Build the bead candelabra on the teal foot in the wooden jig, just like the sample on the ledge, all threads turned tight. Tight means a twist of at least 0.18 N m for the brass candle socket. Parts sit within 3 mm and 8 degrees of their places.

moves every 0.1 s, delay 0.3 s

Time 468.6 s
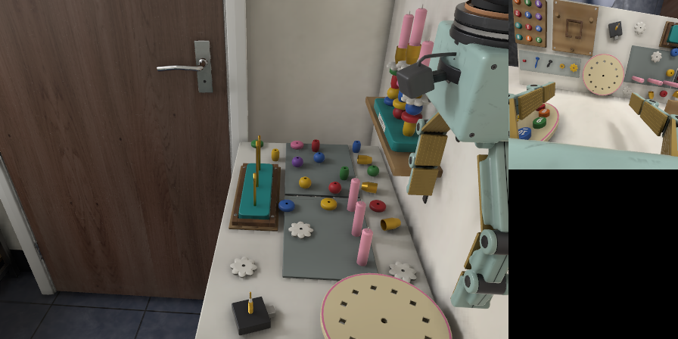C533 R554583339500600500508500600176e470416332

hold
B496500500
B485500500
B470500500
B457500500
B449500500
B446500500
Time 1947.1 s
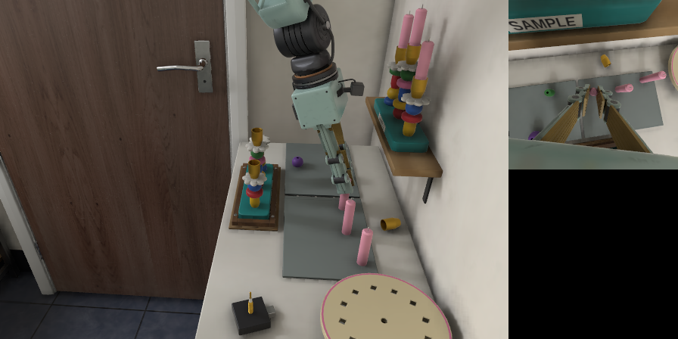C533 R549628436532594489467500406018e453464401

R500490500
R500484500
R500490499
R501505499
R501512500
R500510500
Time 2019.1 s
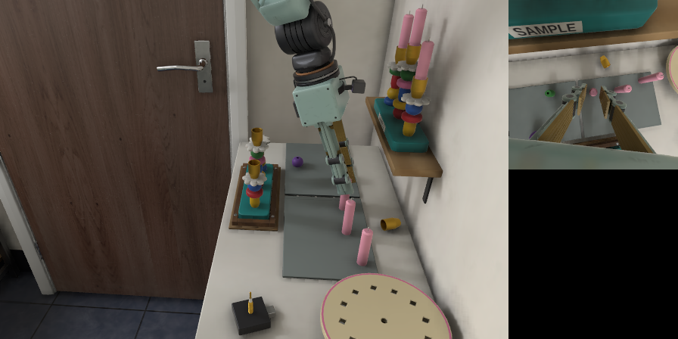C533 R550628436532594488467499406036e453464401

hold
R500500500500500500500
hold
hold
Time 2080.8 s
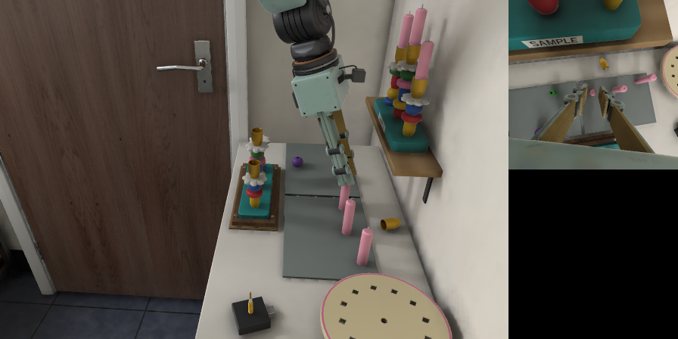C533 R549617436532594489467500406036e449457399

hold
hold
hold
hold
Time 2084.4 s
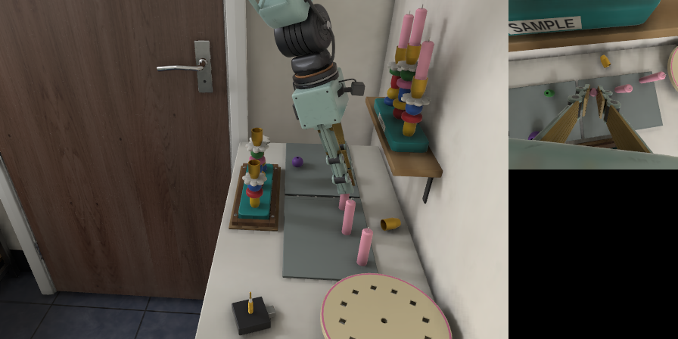C533 R550628436532594489467500406018e453464401

hold
hold
hold
hold
hold
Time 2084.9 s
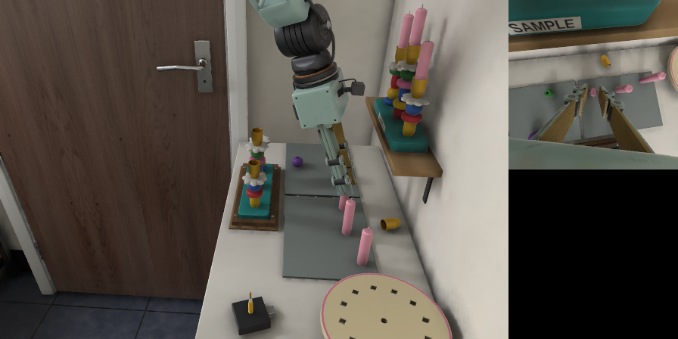C533 R550628436532594489467500406030e453464401

R500483500
R500468500500500500506
R499467500
R500481501
R500493500
hold
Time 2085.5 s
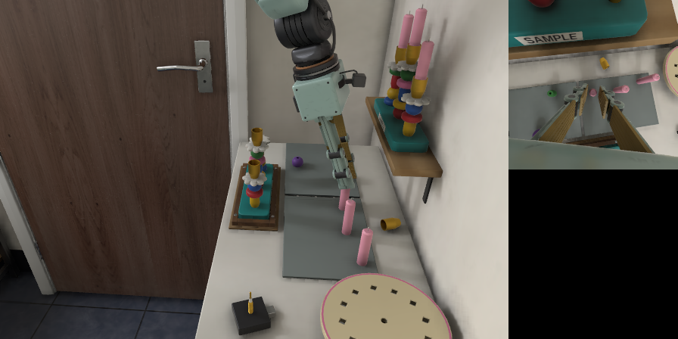C533 R549618436533594489467500406036e449457399

hold
hold
hold
hold
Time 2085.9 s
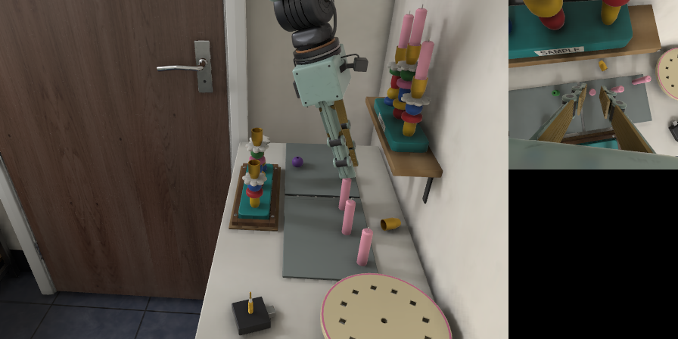C533 R549616436532594489467500406036e449456399

R500515500
R500530500
R501533500
R500522500
R499509501
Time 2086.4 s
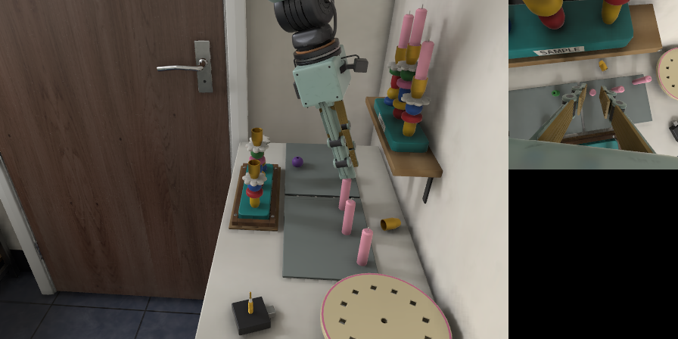C533 R549620436532594489467500406036e451460400

hold
hold
R500500499500500500478
hold
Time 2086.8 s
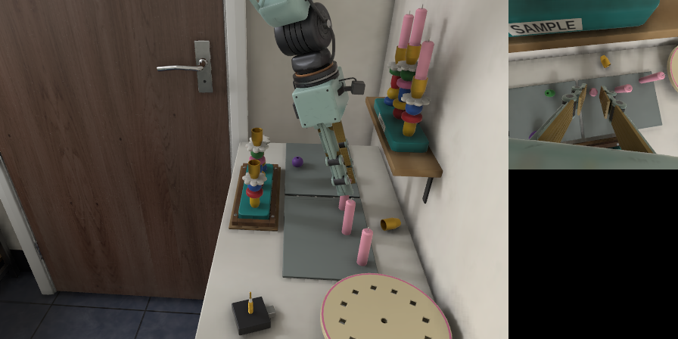C533 R549628436532594488467500406036e453464401

hold
hold
hold
hold
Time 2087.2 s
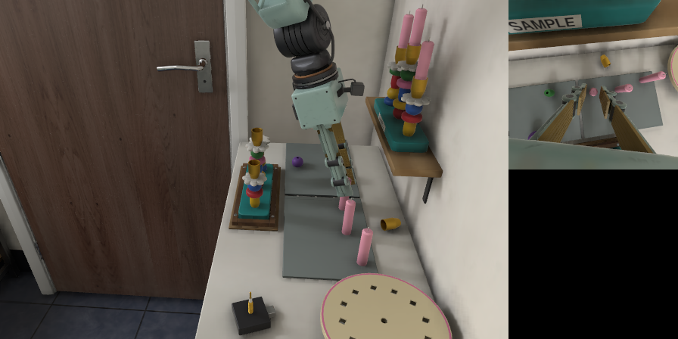C533 R549628436532594488467500406029e453464401

hold
R500500500500500500493
R500500501500500500504
hold
R500500500
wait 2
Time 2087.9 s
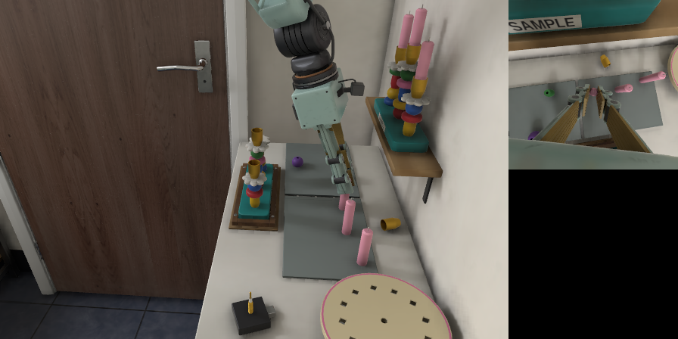C533 R549628436532594489467500406018e453464401

hold
R500491500
R500484500
R499490500
R500504500
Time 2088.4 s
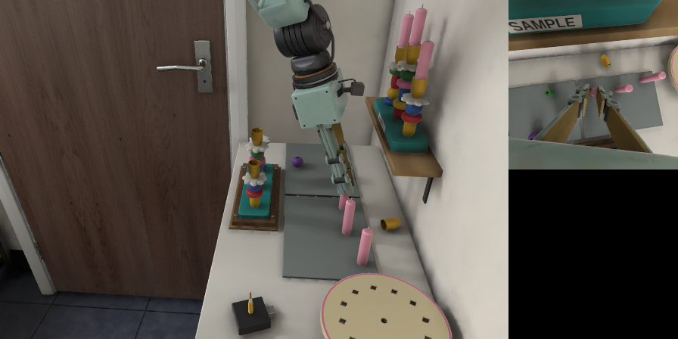C533 R550627436532594489467500406018e452463401

R501512500
R501510500
R500506500
hold
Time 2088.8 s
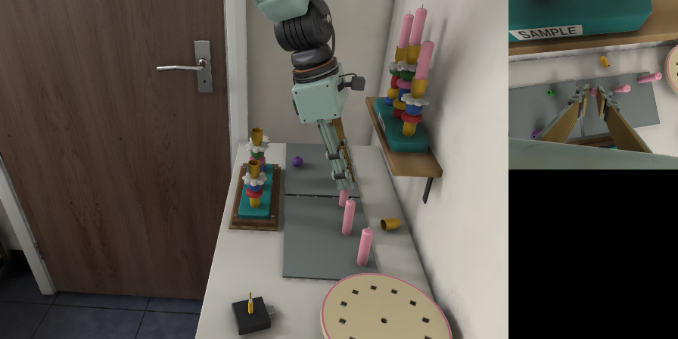C533 R549627436532594488467500406018e452463401

hold
hold
R500501500500500500511
hold
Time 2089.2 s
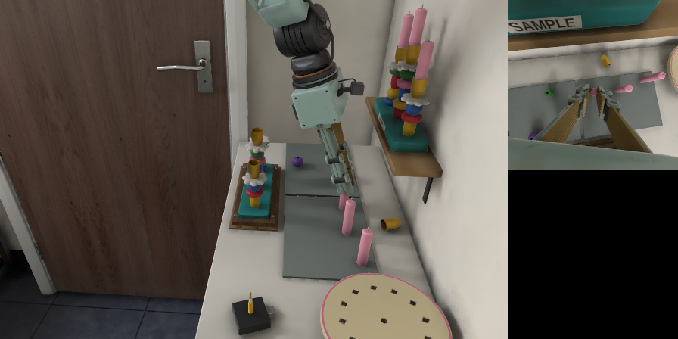C533 R549628436532594489467500406018e453464401

R500500500
hold
hold
hold
hold
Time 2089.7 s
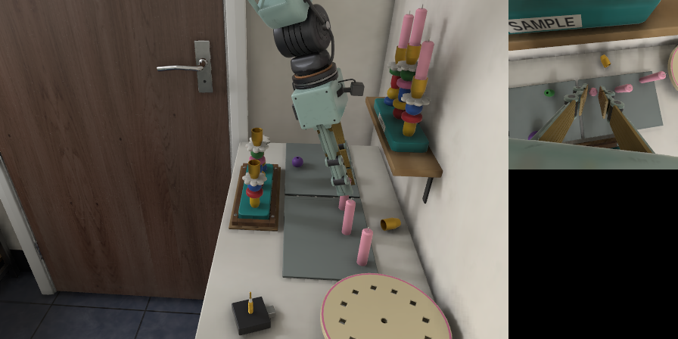C533 R549628436532594489467500406030e453464401

hold
hold
hold
hold
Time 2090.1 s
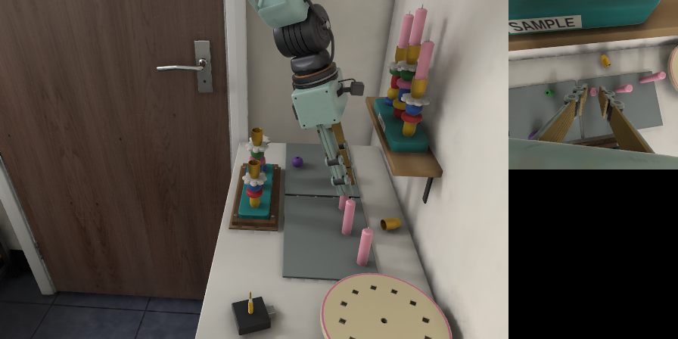C533 R549628436532594489467500406030e453464401

R500483500
R500467500500500500506
R499466500
R501481500
R501494499
hold
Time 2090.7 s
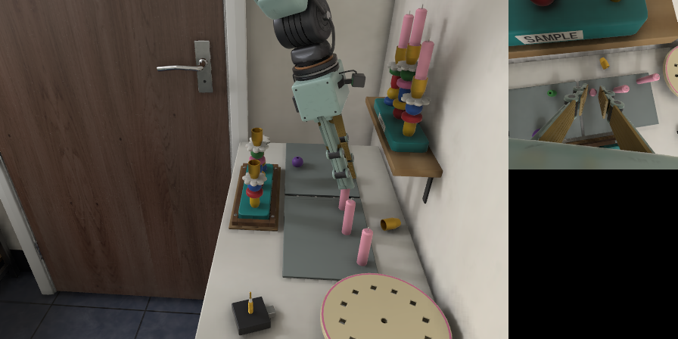C533 R549617436533594489467500406030e449457399

hold
R500500501
hold
hold
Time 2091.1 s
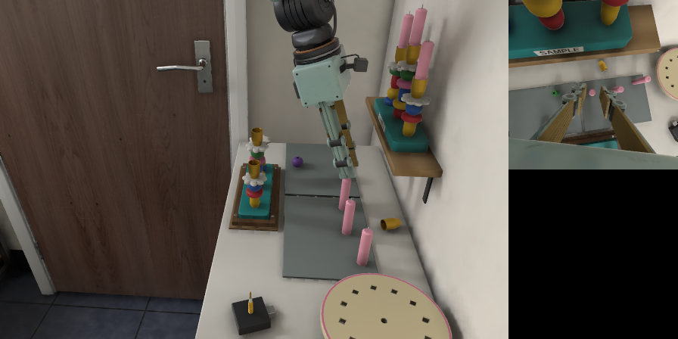C533 R549616436532594489467500406036e449456399

hold
R500516500
R501530500
R501533500
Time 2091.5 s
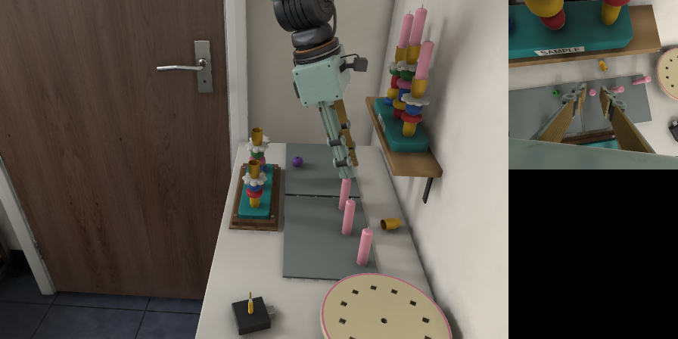C533 R549616436532594489467500406036e449456399

R500522500
R499510501
hold
hold
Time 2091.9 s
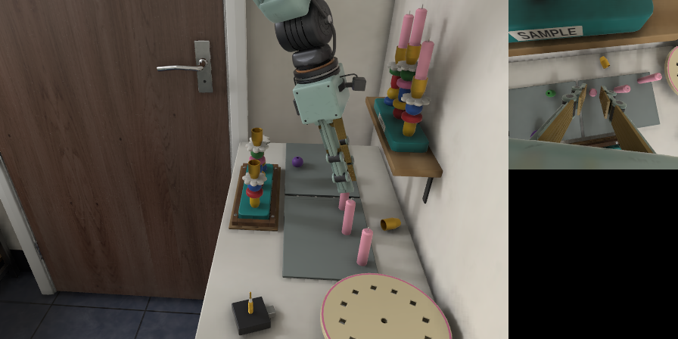C533 R550627436532594488467500406036e453463401

R500499499500500500478
hold
hold
hold
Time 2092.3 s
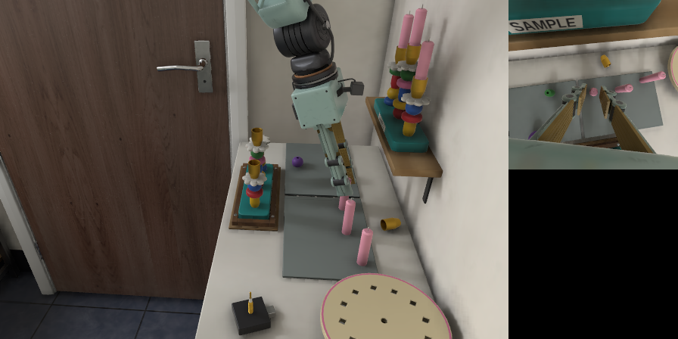C533 R549628436532594488467500406035e453464401

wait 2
R500500500501500500493
R500500500501500500504
R500500500500500500500
hold
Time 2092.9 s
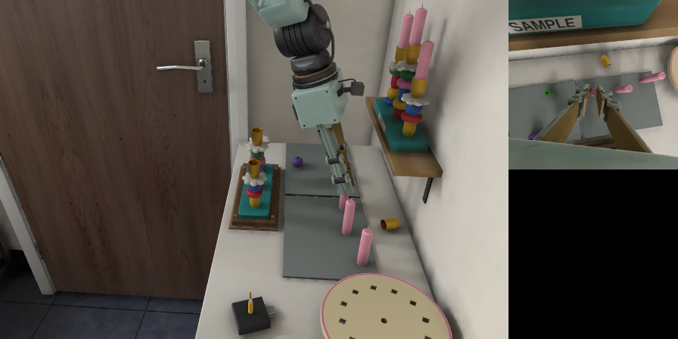C533 R550628436532594489467500406019e453464401

hold
hold
hold
R500491500
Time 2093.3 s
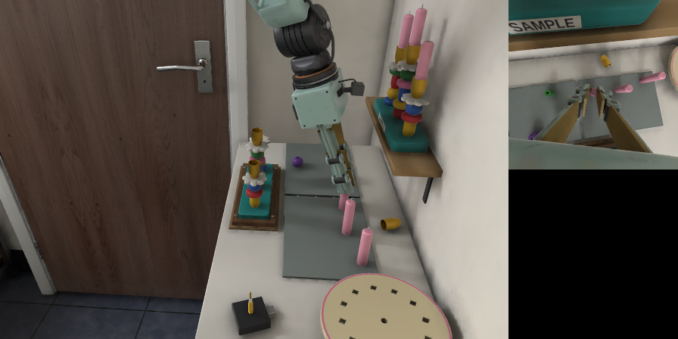C533 R550628436532594489467500406019e453464401

R500484500
R500490500
R501504500
R501512499
R500510500
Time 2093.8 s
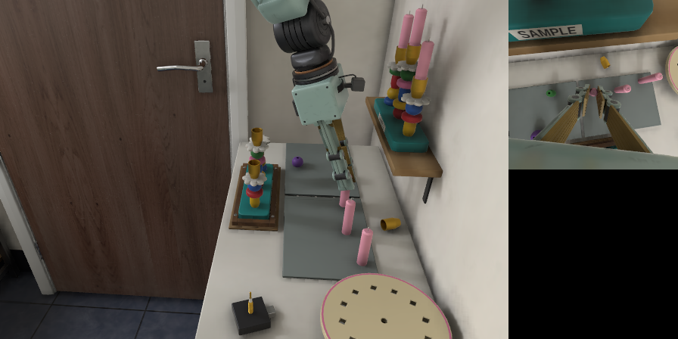C533 R549624436533594489467500406019e451461400

R500506500
hold
hold
hold
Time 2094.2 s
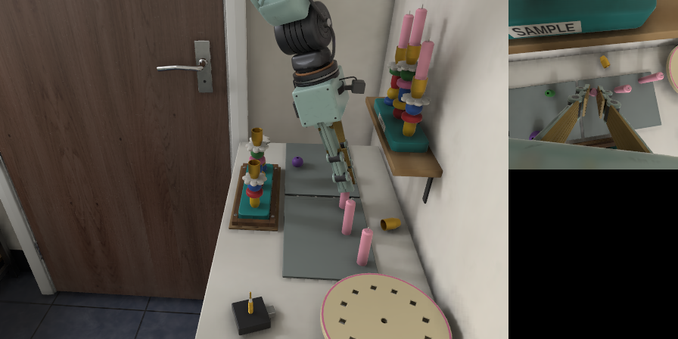C533 R550628436532594489467500406019e453464401

R500500500500500500511
R500500500
hold
hold
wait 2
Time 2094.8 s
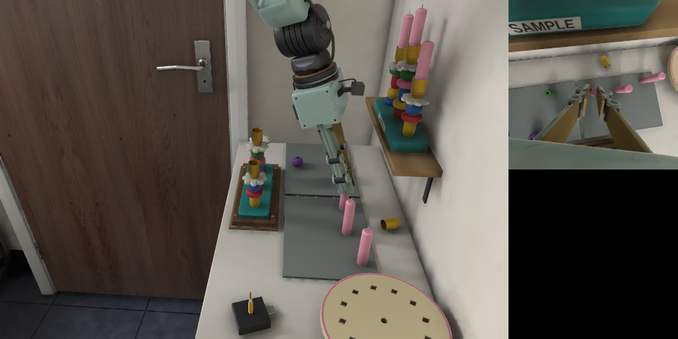C533 R550628436532594489467500406018e453464401

hold
hold
hold
hold
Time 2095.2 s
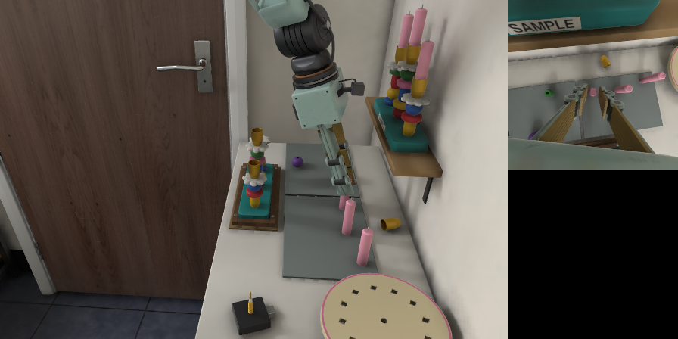C533 R550628436532594489467500406030e453464401

hold
hold
hold
hold
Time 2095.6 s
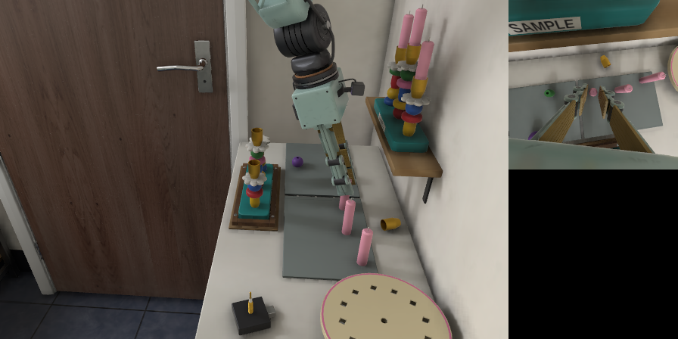C533 R550628436532594489467500406030e453464401

hold
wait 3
R500483500
R500468500500500500506
R499467500
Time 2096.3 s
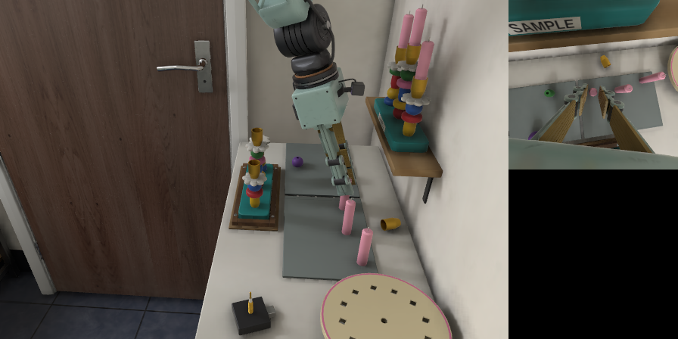C533 R550628436532594489467500406030e453464401

R500481501
R500493500
hold
hold
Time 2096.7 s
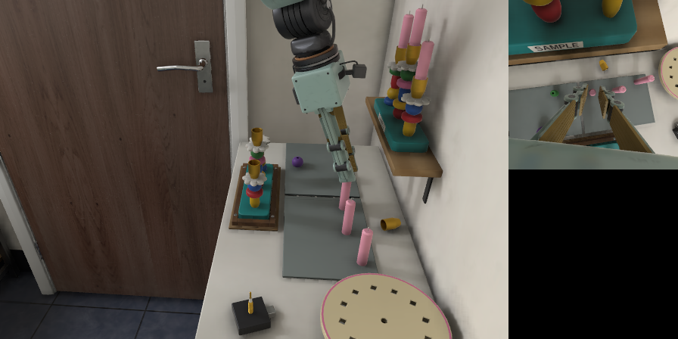C533 R549617436533594489467501406033e449457399

hold
hold
hold
R500515500
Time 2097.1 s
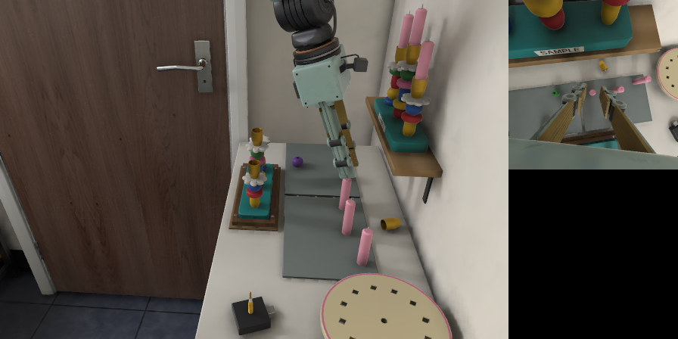C533 R549616436532594489467500406036e449456399

R500530501
R501533501
R500522500
R500509500
hold
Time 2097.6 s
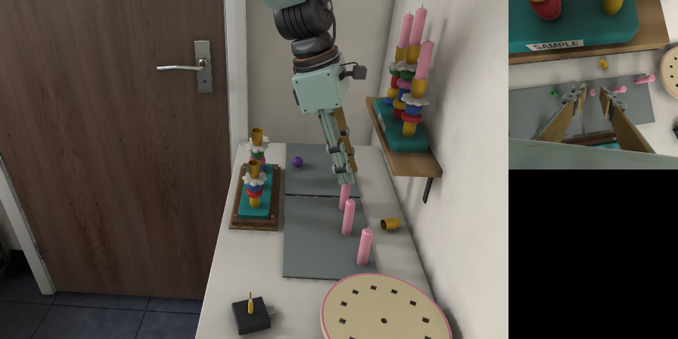C533 R550626436532594488467500406036e452462401

hold
R500500500500500500478
R500501500
hold
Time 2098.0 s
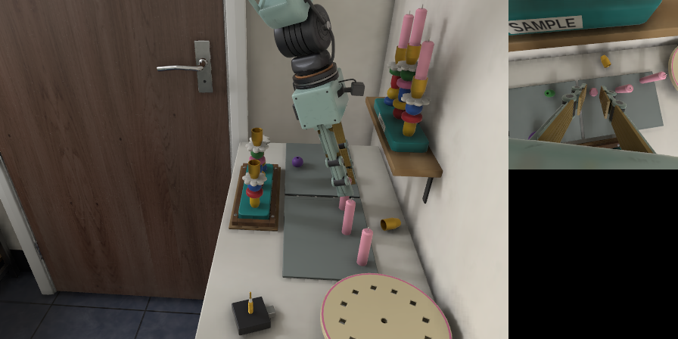C533 R550628436532594489467500406036e453464401

hold
hold
hold
R500500500500500500493
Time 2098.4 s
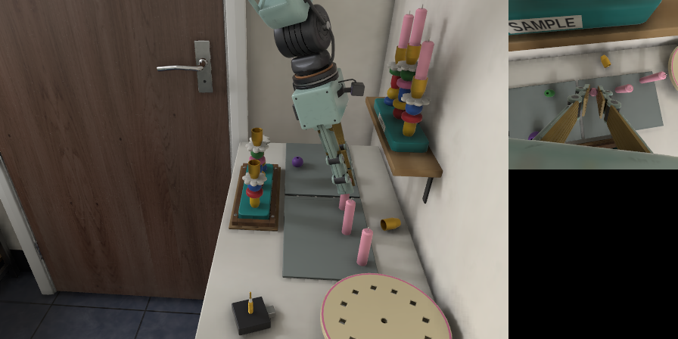C533 R550628436532594489467500406019e453464401

R500500500500500500504
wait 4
R500491500
R500484500
R499490500
R500504499
R501512499
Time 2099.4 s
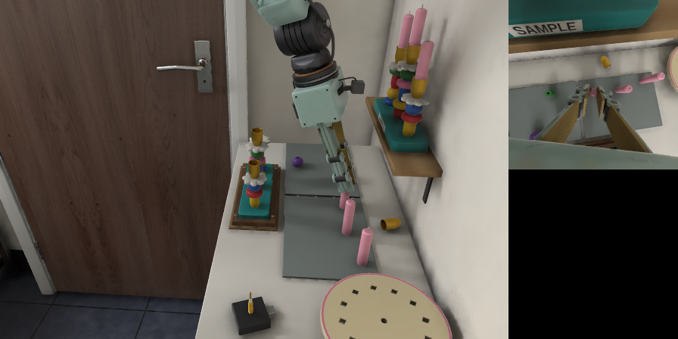C533 R550624436533594489467500406018e452462401

R500510500
R500506501
hold
R500500500
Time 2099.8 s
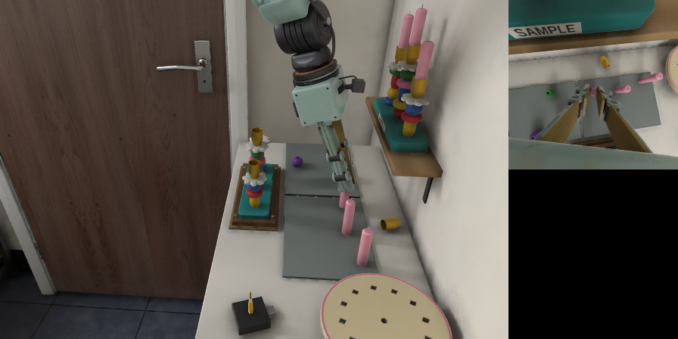C533 R550628436532594489467500406018e453464401

hold
hold
hold
R500500500500500500511
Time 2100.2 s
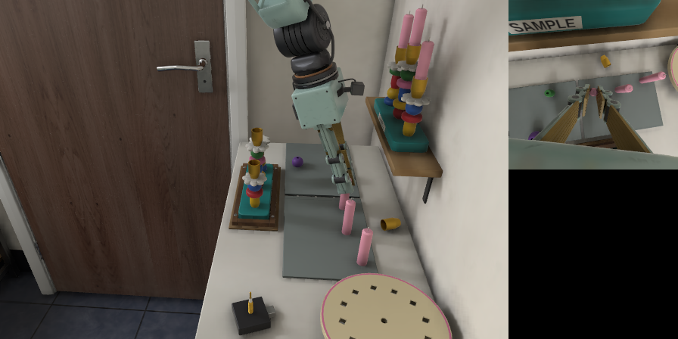C533 R550628436532594489467500406018e453464401

hold
hold
hold
hold
hold
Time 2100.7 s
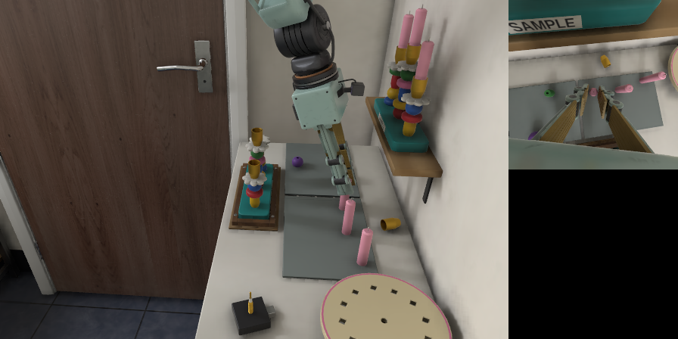C533 R550628436532594489467500406030e453464401

R500483500
R499467500500500500506
R498466499
R500480500
R501493500
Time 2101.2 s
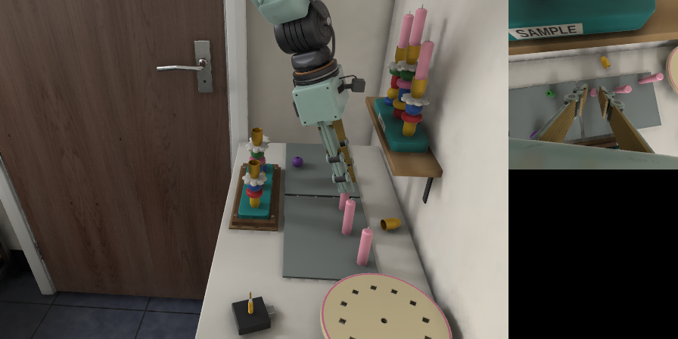C533 R549621436533594489467500406030e450460400

hold
R500500500
hold
hold
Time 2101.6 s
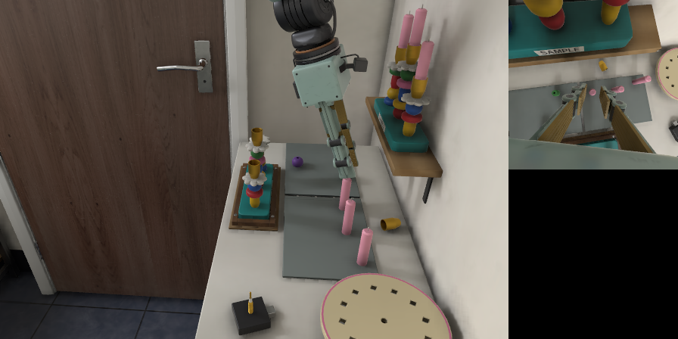C533 R549616436532594489467500406036e449456399

hold
R500515500
R501530500
R501533500
R500523500
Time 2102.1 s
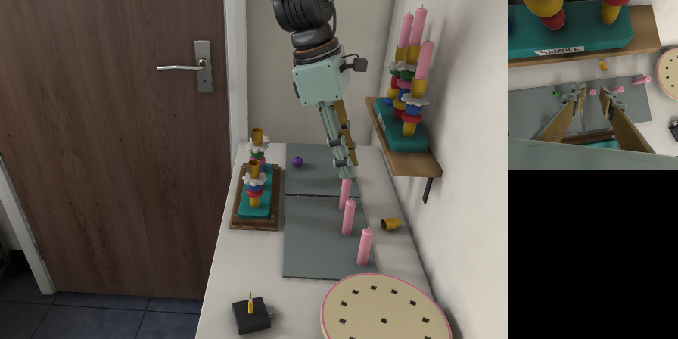C533 R549616436532594489467500406036e449458399

R500509501
R500504500
hold
R500500500500500500478
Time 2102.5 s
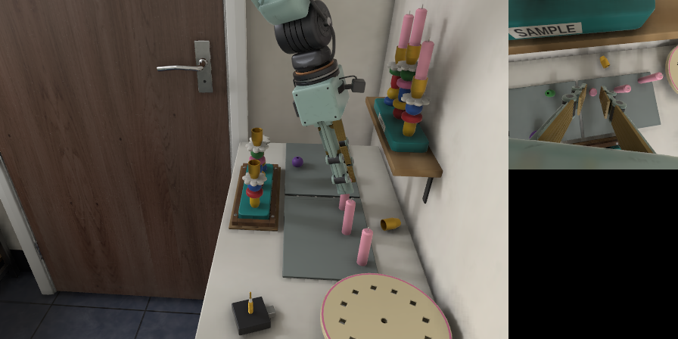C533 R550628436532594488467500406036e453464401

hold
hold
hold
hold
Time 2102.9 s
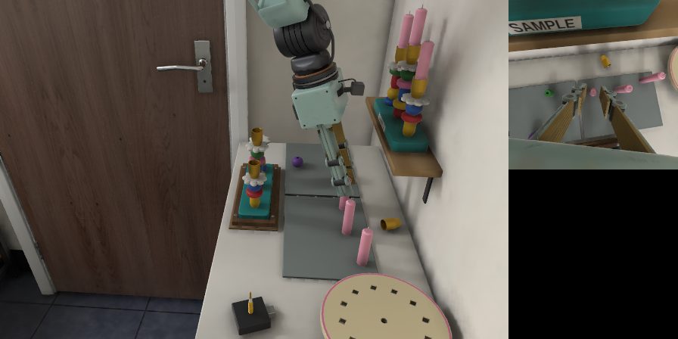C533 R550628436532594488467500406029e453464401

hold
R500500500500500500493
R500500500500500500504
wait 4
R500490500
R500484500
R499490500
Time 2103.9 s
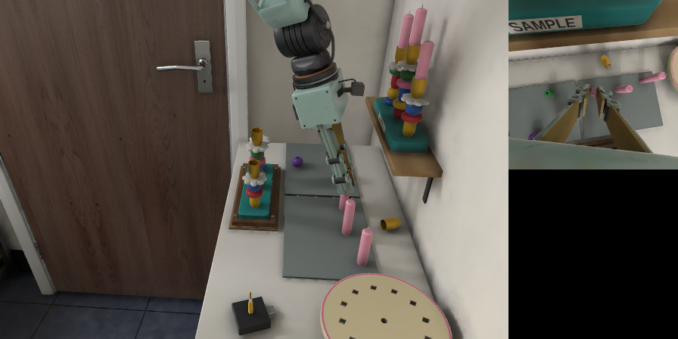C533 R550628436532594488467500406018e453464401

R500505500
R501511500500500500500
R500510500
hold
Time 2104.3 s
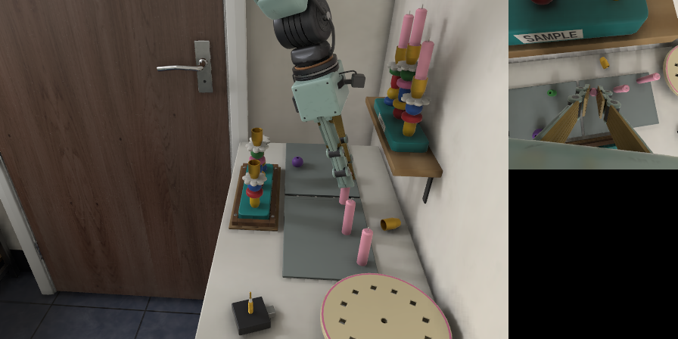C533 R549625436532594488467500406018e452462401

R500503500
hold
hold
R500500499500500500511
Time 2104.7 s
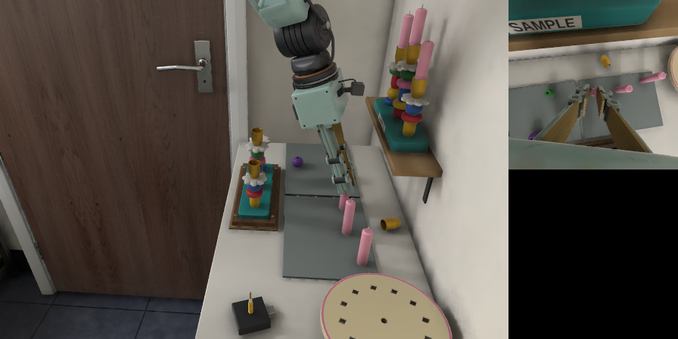C533 R550628436532594489467500406018e453464401

hold
R500500500
hold
hold
hold
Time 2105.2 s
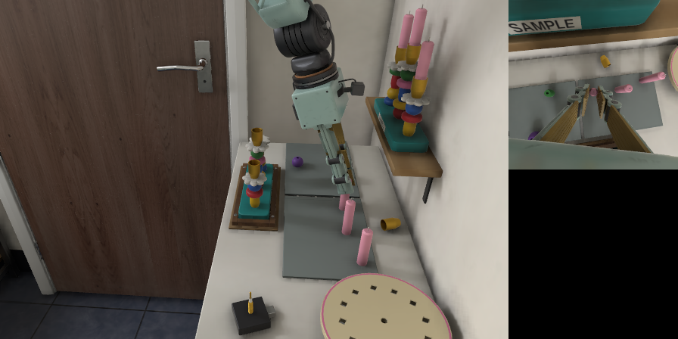C533 R550628436532594489467500406030e453464401

R500483500
R500467500500500500506
R499466500
R500481500
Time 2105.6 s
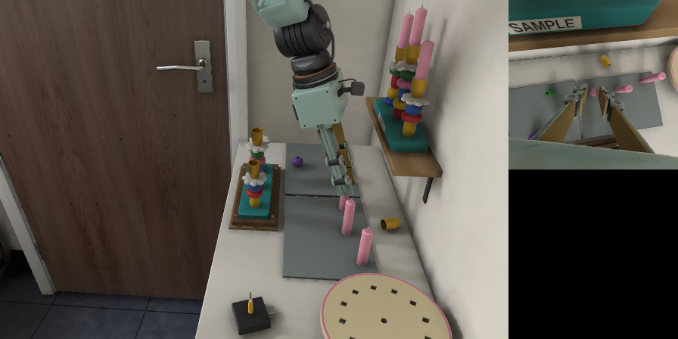C533 R550626436532594489467500406030e452462401

R500494500
hold
R500499500
hold
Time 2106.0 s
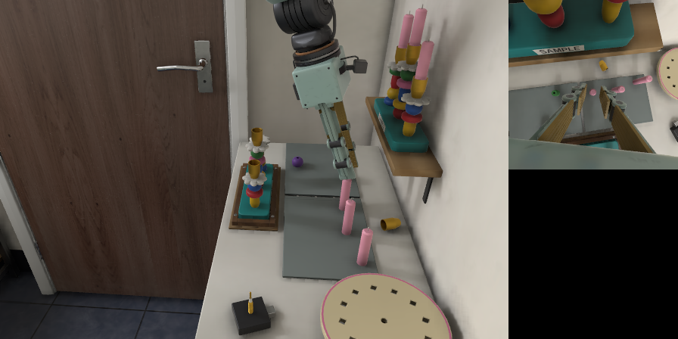C533 R549616436532594489467500406036e449456399

hold
hold
hold
R500516500
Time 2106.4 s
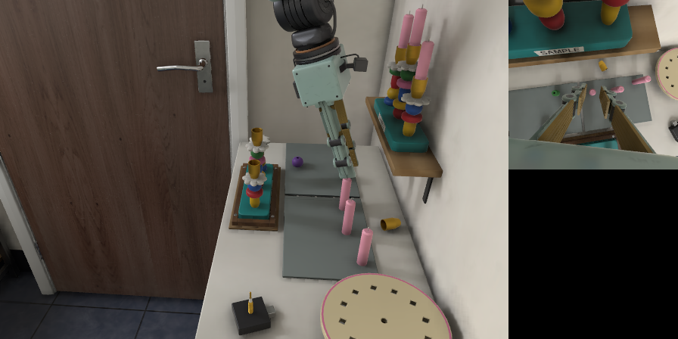C533 R549616436532594489467500406036e449456399

R500530500
R501533500
R500522500
R500510500
hold
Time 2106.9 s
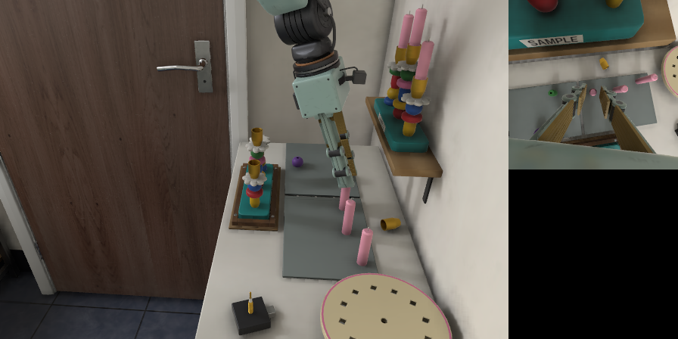C533 R550625436532594488467500406036e452462401

hold
R500500500500500500478
hold
hold
